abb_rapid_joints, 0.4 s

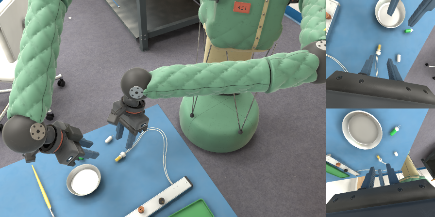R joints -54 136 26 70 156 -89 50, 827 -522 107, -34 44 -83, -79 -61 0, 32. L joints 95 -11 -93 71 -98 72 -136, 760 -443 63, 26 -23 -94, -65 -76 1, 38. Torso joints 497. Camera 1212 -286 773, -64 -5 -77, -8 100 0
T_ROB_R: MoveAbsJ [-54.0,135.7,26.3,69.9,156.0,-88.7,50.3], vmax, fine, tool0;
T_ROB_R: g_MoveTo 32.0;
T_ROB_L: MoveAbsJ [94.6,-11.4,-93.2,71.1,-98.5,72.2,-135.7], vmax, fine, tool0;
T_ROB_L: g_MoveTo 38.0;
Set_torso [496.5];

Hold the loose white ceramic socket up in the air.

T_ROB_L: MoveAbsJ [93.1,-11.6,-94.7,70.0,-99.6,70.9,-136.9], vmax, fine, tool0;
